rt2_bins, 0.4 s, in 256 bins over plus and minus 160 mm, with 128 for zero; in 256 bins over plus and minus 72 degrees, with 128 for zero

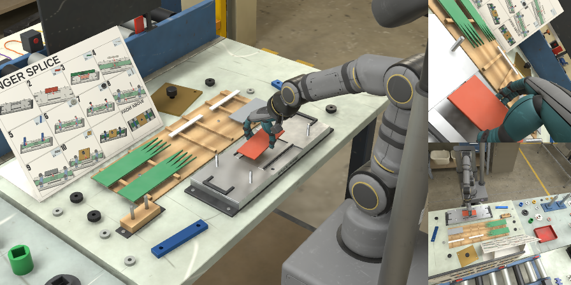R 408 -57 55, 1 -11 -99, 100 0 1, 53, tips 13 6 105, 20 73 106, 6 72 105. Base. Camera -328 978 953, 53 -62 -58, -77 -64 -2

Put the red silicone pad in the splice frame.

0 127 128 126 128 128 128 132 128 128 128 128 128 128 128 128 128 128 128 128
